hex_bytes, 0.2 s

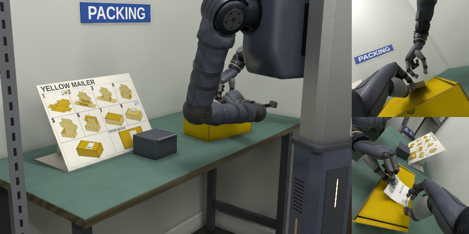R 213 350 1799, -3 100 -1, -87 -3 -49, 26, tips 15 27 124, 24 67 125, 6 67 125, -10 40 66, -22 39 59. L 224 363 1714, -27 56 79, 35 82 -46, 0, tips 15 -41 124, 16 -53 125, 6 -44 67, -10 -42 59, -21 -41 54. Base. Camera 486, 0 23 97, 100 0 0

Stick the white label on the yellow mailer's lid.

844920894800800800BC480080080080080080080080080080080080080080080080189C8248077F57FAFEC800800800800800800800800800800800800800800800800800800
